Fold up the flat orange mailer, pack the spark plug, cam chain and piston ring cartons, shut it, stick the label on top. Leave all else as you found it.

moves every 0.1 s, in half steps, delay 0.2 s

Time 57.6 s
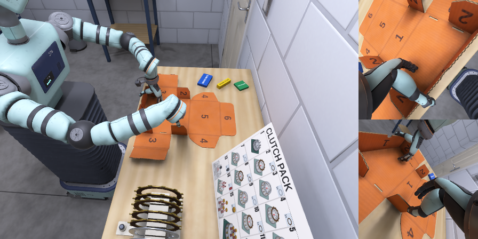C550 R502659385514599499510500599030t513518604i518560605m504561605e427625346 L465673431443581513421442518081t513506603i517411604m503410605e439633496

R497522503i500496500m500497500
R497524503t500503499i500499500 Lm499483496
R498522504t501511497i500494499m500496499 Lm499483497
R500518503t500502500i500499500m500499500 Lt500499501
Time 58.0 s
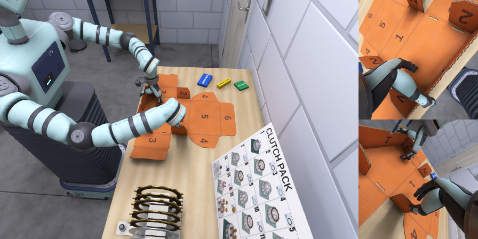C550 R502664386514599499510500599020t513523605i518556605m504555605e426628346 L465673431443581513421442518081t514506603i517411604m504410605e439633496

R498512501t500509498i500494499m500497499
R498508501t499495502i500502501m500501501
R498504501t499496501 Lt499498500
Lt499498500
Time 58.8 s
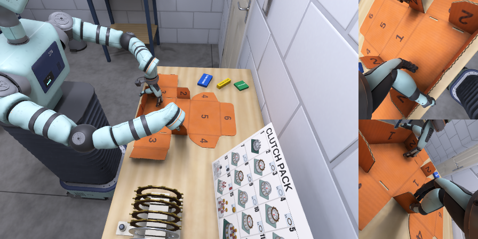C550 R501669386514599499510500599017t512525604i518554605m504554606e426631346 L465673431443581513421442518081t513506603i517411604m504410606e439633496

Rt500505500i500494500m500494500
Rt500505500i500494500m500494500
Ri500494500m500494500
Rt500505500i500495499m500496499
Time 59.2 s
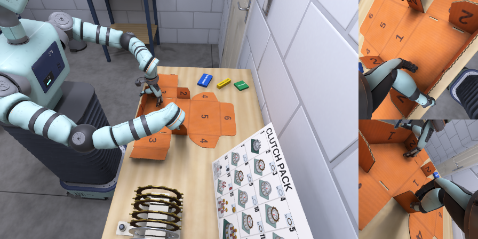C550 R501669386514599499510500599006t512529605i518548606m504548606e426631346 L465673431443581513421442518081t513506603i517411604m504410606e439633496

Rt501506498i500495498
Rt502515494i499491496m500495497
Rt503523488i499486493m500493495
Rt503524488m501492495
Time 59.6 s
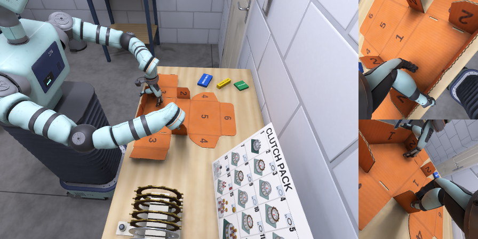C550 R501669386514599499510500599000t513532605i518544606m504544606e426630346 L465673431443581513421442518081t513506603i517411604m504410606e439633496

Ri500484493m501491495
Lm499482494
R501498502i502484493
hold
hold
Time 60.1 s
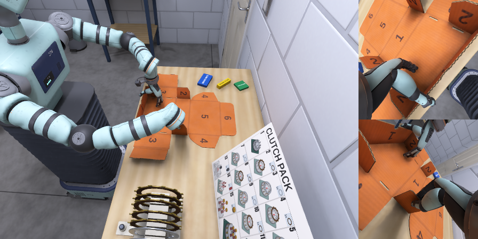C550 R501669386514599499510500599000t512533604i516543605m504544605e426631346 L465673431443581513421442518081t513506603i517411604m503410605e439633496

hold
R493494501499500496500
R486492502498500491500 Lm499483496
R479490503500500487500
R471490503498500483500
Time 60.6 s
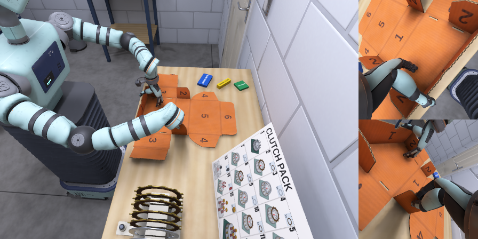C550 R500668386516599498510500599000t513533604i517543606m504543605e425631345 L465673431443581513421442518081t513507603i517411604m504410605e439633496

R466492503497500479500
R461492504498500476500
R457496505498500473500 Lm498481495
R457502508498500470500 Lm497480495
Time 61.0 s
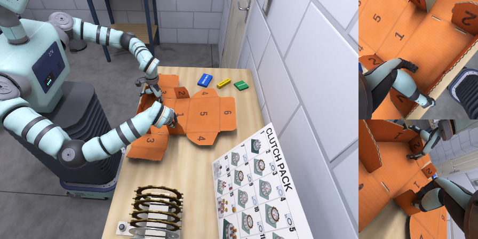C550 R495667386530595496511501599000t513533604i517543606m504543605e419636336 L465673431443581513421441518081t512507603i517411604m504412605e439633496

R455510509497500469500
R457518508497498469500 Lt502498501m496480495
R458530507498498470500e442556484 Lm496480495
R464538504497500471500e439560494 Lt503498500
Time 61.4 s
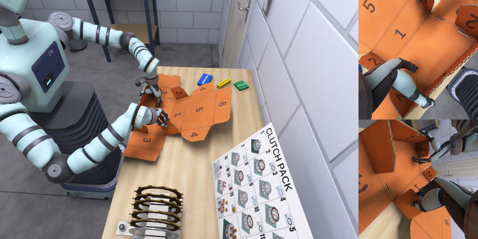C550 R486667387552585494511500599000t511533604i517543606m504543605e408644327 L464673431443581513421441518081t511507603i517411604m504411605e439633496

R473542502496500474500 Lt503498500m496480494
R483544502498498476500
R492540499496498477500
R499536498496500480500
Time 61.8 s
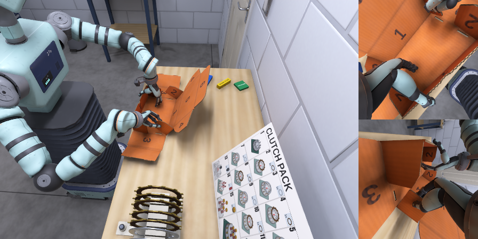C550 R479670389571570493511499599000t509534603i517544606m504543605e396655324 L464673431443581513421442518081t514506603i517411604m504409605e438633496

R506530498497500484500
R513526497497500490500 L504510505m496483495
R515522495497500497500 L498496504
L491476505t499500500
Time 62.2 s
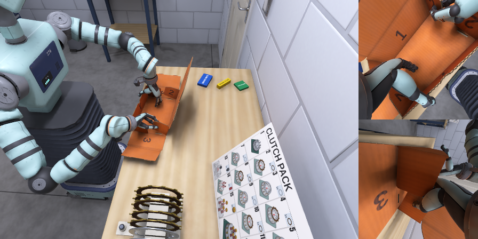C550 R476673389581558492511499599000t509534603i517544606m504543605e387662325 L464673431443581513421442518081t514505603i517411604m504408605e438633496

L488446508t499503501m497491497
L485420507t498504500m501508502
L481410506m503515504e513438512
L484416509500502500500t499498501i500504502m503517504e509444513
